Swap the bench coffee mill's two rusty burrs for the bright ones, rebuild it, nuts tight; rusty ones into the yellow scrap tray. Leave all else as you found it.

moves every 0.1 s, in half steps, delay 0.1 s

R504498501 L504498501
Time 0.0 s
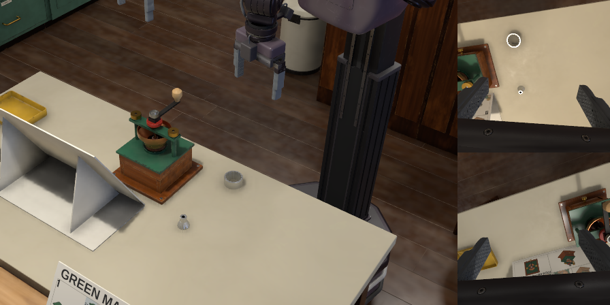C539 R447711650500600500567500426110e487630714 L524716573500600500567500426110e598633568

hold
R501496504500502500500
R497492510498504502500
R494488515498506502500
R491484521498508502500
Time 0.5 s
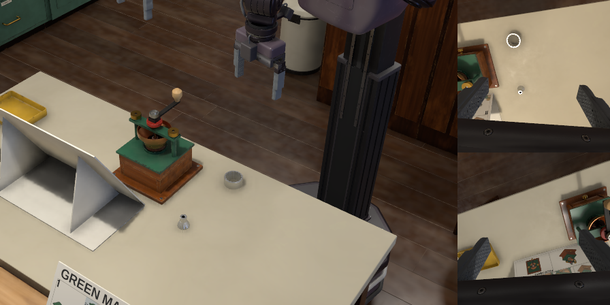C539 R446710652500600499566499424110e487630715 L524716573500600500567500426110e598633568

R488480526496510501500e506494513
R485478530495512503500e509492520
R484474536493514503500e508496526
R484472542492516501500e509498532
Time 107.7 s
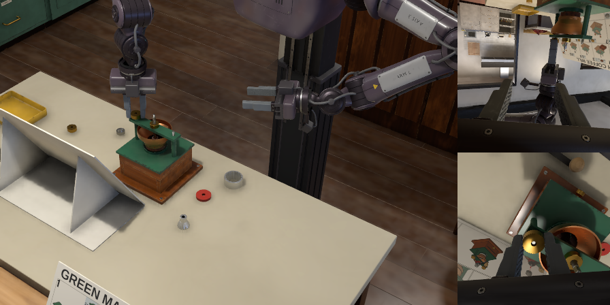C539 R449762605500600500599500512025e430662669 L519746605403512522478500402052e635683566

R499500504500386500500
R499500504500386500500
R499500504500388500500e509476491
R499500504500388500500
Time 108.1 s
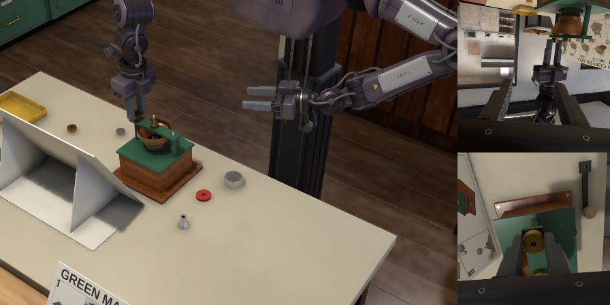C539 R449762605500600500555500583025e432657668 L519746605403512522478500402052e635684567

R499500504500386500500e505494493
R499500504500386500500e498508500
R499500504500386500500
R499500504500386500500e501504496
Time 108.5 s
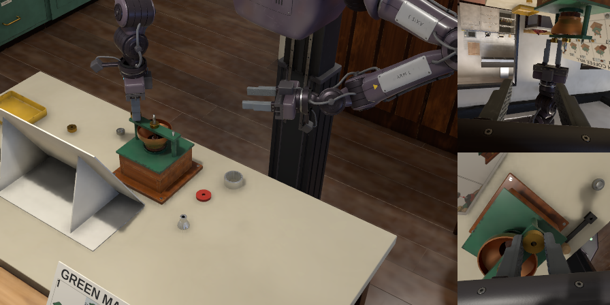C539 R449761605500600500472500596025e433654667 L519746605403512522478500402052e635684567

R500500502500386500500
R500500502500386500500e501504496
R500500502500386500500
R500500502500386500500e501504496
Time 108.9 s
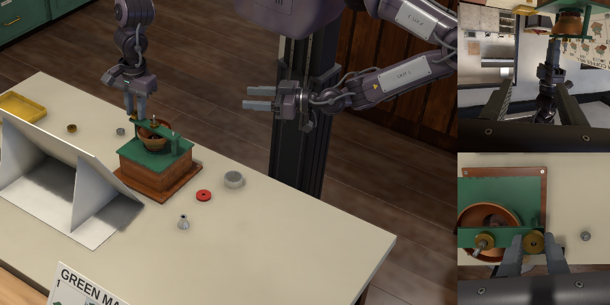C539 R449761605500600500409500541025e433654667 L519746605403512522478500402052e635684567

R500500502500388500500
R500500502500388500500e498506500
R500500502500386500500
R500500502500386500500e498504500
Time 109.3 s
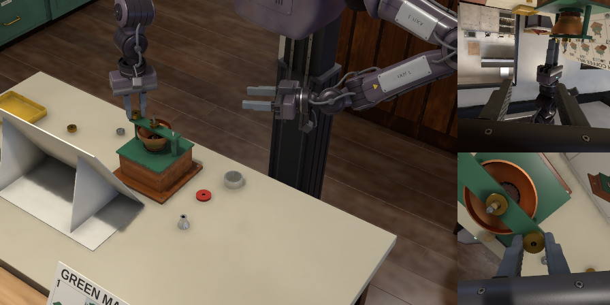C539 R449761605500600500409500458025e433654667 L519746605403512522478500402052e635684567

R500500502500386500500
R500500502500386500500e501504496
R500500502500386500500
R500500502500386500500
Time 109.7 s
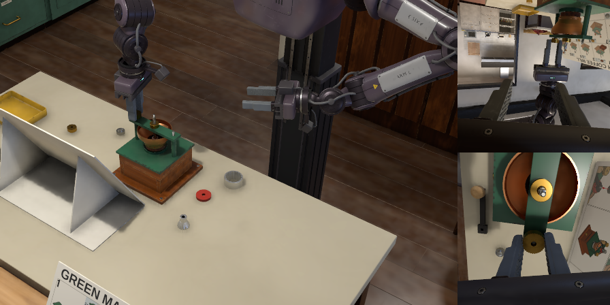C539 R449761605500600500473500404025e433654667 L519746605403512522478500402052e635684567

R500500502500394500510
R499500504500434500500
R499500504500476500500
hold
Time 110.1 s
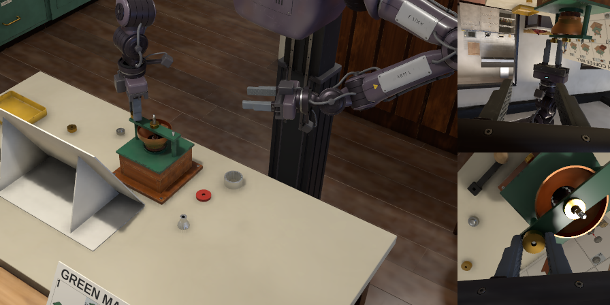C539 R449762605500600500534500406034e435650666 L519746605403512522478500402052e635684567

hold
hold
R502498502500548500500
R502498502500596500500
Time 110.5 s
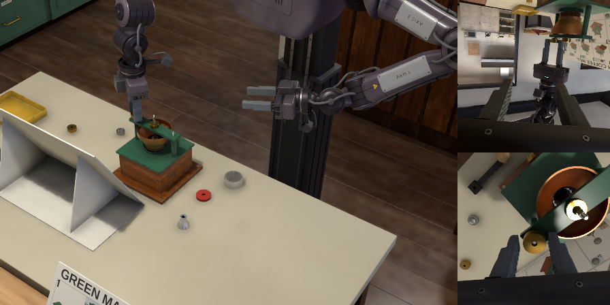C539 R449761605500600500530500405035e435650666 L519746605403512522478500402052e635683567

R500498502498612500500
R500500502498610500500
R499500504500610500500
R500498502500612500500
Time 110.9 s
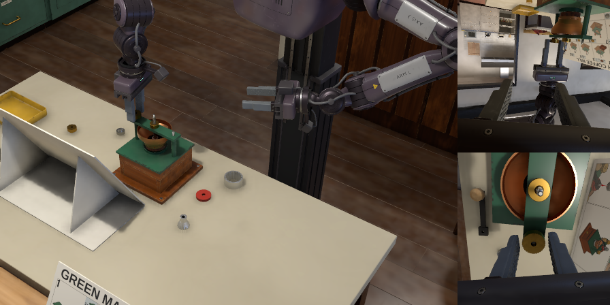C539 R449762605500600500450500413035e432656668 L519746605403512522478500402052e635683567

R500498502500612500500e493520505
R502500502500610500500
R502500502500610500500
R500500502500612500500
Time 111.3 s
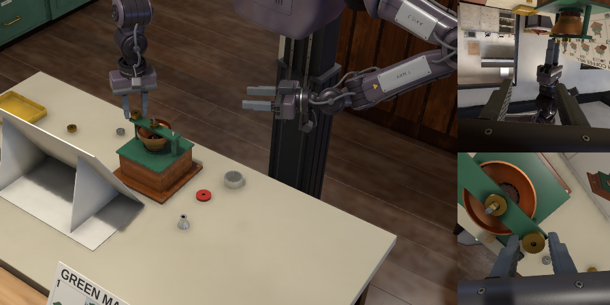C539 R449761605500600500402500480035e430661670 L519746605403512522478500402052e635683567

R500498502500612500500
R499498504500610500500e498514502
R501500504500610500500e503496494
R502500502500612500500
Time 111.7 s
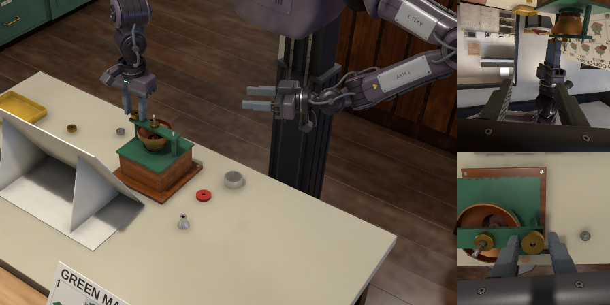C539 R449761605500600500420500560035e429666671 L519746605403512522478500402052e635683567

R502498502500612500500e503496494
R499498504500610500500
R500498502500612500500e500500498
R500500502500612500500e503498492
